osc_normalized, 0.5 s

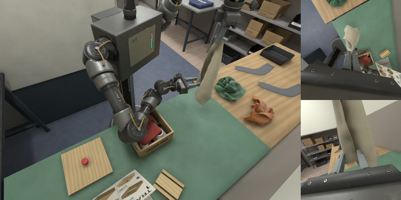R 457 90 1074, 61 79 0, 79 -61 1, 35. L 479 97 1329, 0 0 -100, 53 -85 0, 2. Base. Camera 614 -568 1639, -37 52 -77, 79 62 4

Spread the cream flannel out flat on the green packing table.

[-0.024, 0.022, -0.002, -0.066, -0.086, -0.001, 0.08, 0.000, 0.000, 0.000, 0.000, 0.000, 0.000, 1.00, 0.000, 0.000, 0.000]
